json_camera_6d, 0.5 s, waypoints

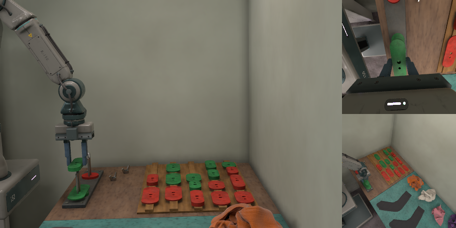R -294 148 1390, 3 99 16, 100 -3 -1, 38. Base. Camera 478, -3 -99 -16
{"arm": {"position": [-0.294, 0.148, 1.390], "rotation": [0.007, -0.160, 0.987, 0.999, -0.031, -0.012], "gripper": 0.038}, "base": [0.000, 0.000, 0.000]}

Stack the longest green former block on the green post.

{"arm": {"position": [-0.292, 0.172, 1.394], "rotation": [0.006, -0.161, 0.987, 0.999, -0.031, -0.011], "gripper": 0.028}, "base": [0.000, 0.000, 0.000]}
